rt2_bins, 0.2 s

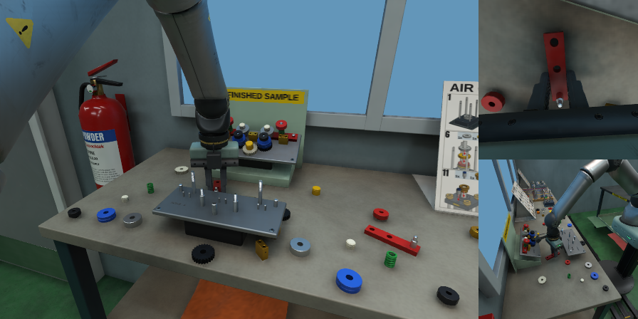R 628 98 15, 0 0 -100, 34 -94 0, 21. Base. Camera 92 -137 345, 87 29 -39, 31 -95 -1

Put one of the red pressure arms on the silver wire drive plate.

0 127 128 145 128 128 134 223 128 128 128
